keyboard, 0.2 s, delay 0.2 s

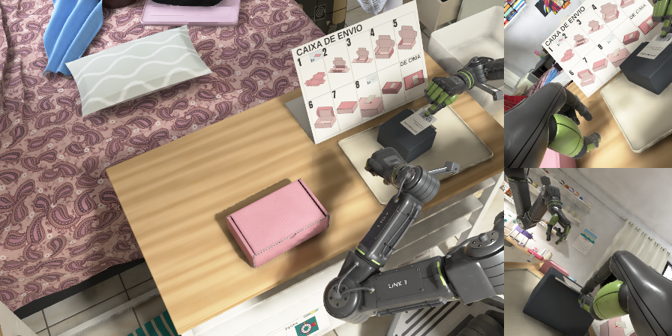R 446 1261 1079, -68 55 -48, -44 -84 -33, 0, tips 15 39 124, 16 52 126, 6 44 65, -10 41 58, -22 41 53. L 273 1193 822, -8 97 22, 33 24 -91, 10, tips 16 -29 124, 15 -65 125, 6 -44 74, -10 -40 66, -21 -39 59. Base. Camera 1347, -4 81 58, 100 5 0

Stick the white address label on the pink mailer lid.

R> a1 r12 ring -1 1 -1
